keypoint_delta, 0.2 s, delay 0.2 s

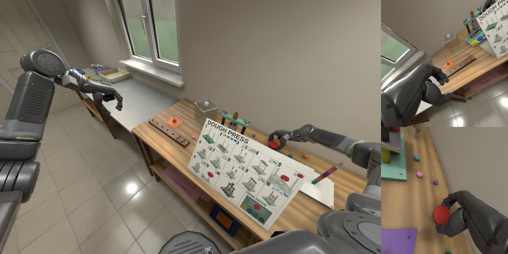R 521 612 510, 0 100 0, -16 0 99, 48, tips 15 15 124, 24 78 125, 7 78 125, -10 40 59, -21 39 54. L -324 306 444, 0 100 0, -64 0 -77, 27, tips 15 -26 125, 24 -68 125, 6 -68 125, -10 -40 66, -21 -39 59. Base. Head -15 42. Camera 644, 0 67 74, 100 0 0

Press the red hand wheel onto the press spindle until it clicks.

R496413501497500515501500486t502523495i499487498m500488497r500501498l500501498 L500500500503500503497500496t500500500r500500500l500500499 B500500500
